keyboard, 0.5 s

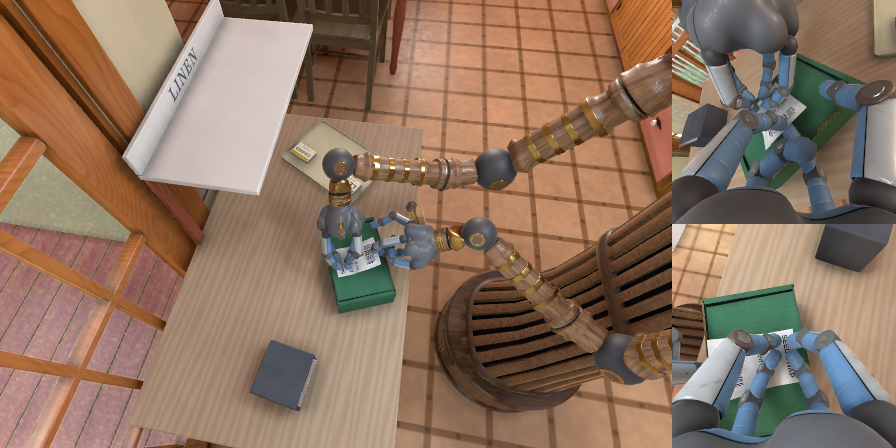R -12 970 404, 2 81 -59, -72 42 55, 17, tips 0 -19 179, 19 0 179, 0 18 178, -18 0 179. L 82 960 432, -85 52 9, 2 -14 99, 31, tips 0 77 179, 7 0 173, 0 26 113, -9 0 175. Base. Camera 1079, -3 88 48, 100 3 0

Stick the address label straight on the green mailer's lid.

R> f8 z2 middle -1 1 1 ring 0 1 0
